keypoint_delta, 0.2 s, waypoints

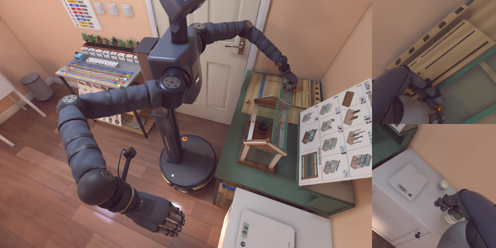R -114 555 111, 0 100 0, 96 0 -26, 96, tips 15 -12 123, 21 106 124, 4 106 125, -13 107 122, -28 104 102. L 644 879 950, 0 100 0, -93 0 37, 7, tips 15 -34 124, 24 -56 126, 7 -57 125, -10 -40 66, -21 -39 59. Base. Camera 913, -6 79 61, 100 8 0

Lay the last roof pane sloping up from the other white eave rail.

R501500500500500501500500500t500500500i500500500r500500500 L500500500507500498493500502t501487496i498506498m499505498r500500497l501500498 B500500500
